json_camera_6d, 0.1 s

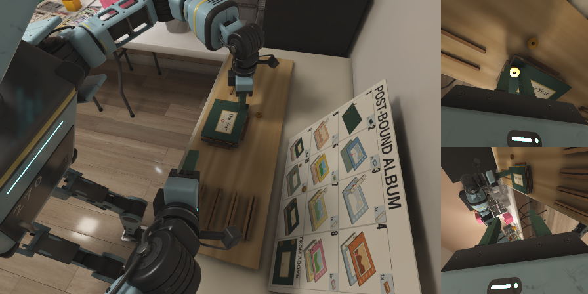R -53 46 481, 8 -51 86, -6 86 51, 60. L 68 -144 785, 2 57 82, -1 82 -57, 19. Camera 1436, -4 -58 -81
{"right": {"position": [-0.053, 0.046, 0.481], "rotation": [0.995, 0.092, -0.033, -0.063, 0.858, 0.510], "gripper": 0.060}, "left": {"position": [0.068, -0.144, 0.785], "rotation": [1.000, -0.009, -0.021, -0.005, 0.818, -0.575], "gripper": 0.019}}

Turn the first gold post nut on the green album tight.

{"right": {"position": [-0.053, 0.046, 0.481], "rotation": [0.995, 0.093, -0.033, -0.063, 0.858, 0.510], "gripper": 0.060}, "left": {"position": [0.069, -0.145, 0.785], "rotation": [0.998, 0.029, -0.048, -0.052, 0.818, -0.573], "gripper": 0.000}}
